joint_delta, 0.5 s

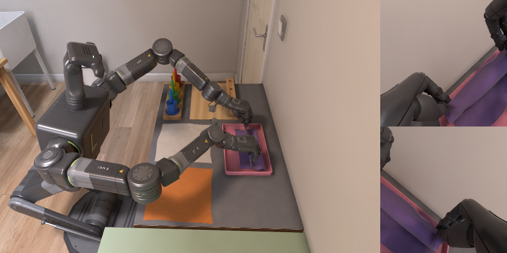R joints 106 11 -94 67 42 -49 65, 755 30 74, 38 9 -92, 90 21 39, 0, tips 16 45 124, 22 53 127, 5 50 126, -12 46 122, -28 49 109. L joints 130 38 -132 86 47 -26 78, 736 222 73, 38 -5 -92, -91 14 -38, 0, tips 14 -43 125, 25 -49 125, 7 -50 125, -10 -43 56, -22 -42 51. Torso joints 135. Base. Camera 633 -726 891, -12 73 -67, 99 14 -4

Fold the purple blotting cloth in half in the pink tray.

R507462499391492576472500t503531483i497478490m501488493r500500500l500500500 L444491584406506527432500t505466483i493516493m498515490r500500500l501501501 T501
